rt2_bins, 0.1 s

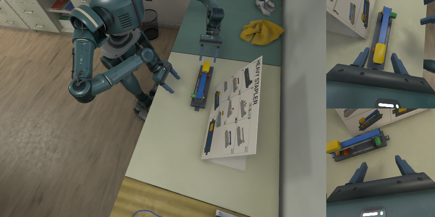R 463 -137 116, 59 16 -79, 26 -97 0, 80. L 520 86 121, 22 -58 -78, -94 -34 -1, 63. Base. Camera 802 -548 851, -36 32 -88, 79 60 -11

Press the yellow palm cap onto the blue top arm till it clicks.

0 128 128 128 128 128 128 69 124 141 136 128 128 128 17 128 128 128
